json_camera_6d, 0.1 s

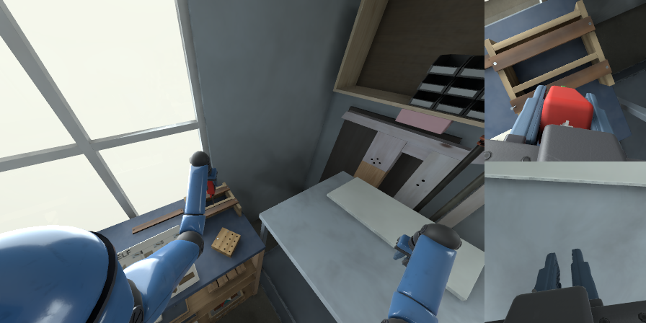R 633 386 642, 15 71 69, 69 42 -59, 18. L -169 113 860, 3 53 85, 100 4 -6, 46. Base. Head 20 37. Camera 1776, 0 -80 -60
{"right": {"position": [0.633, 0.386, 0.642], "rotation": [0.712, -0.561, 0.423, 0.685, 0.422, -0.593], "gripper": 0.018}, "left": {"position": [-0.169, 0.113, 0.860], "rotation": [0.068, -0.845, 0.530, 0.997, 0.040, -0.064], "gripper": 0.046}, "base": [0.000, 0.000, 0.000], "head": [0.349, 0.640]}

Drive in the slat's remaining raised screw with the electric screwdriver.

{"right": {"position": [0.633, 0.386, 0.642], "rotation": [0.712, -0.562, 0.422, 0.685, 0.422, -0.593], "gripper": 0.018}, "left": {"position": [-0.212, 0.125, 0.839], "rotation": [0.027, -0.846, 0.532, 0.999, 0.014, -0.029], "gripper": 0.036}, "base": [0.000, 0.000, 0.000], "head": [0.349, 0.640]}
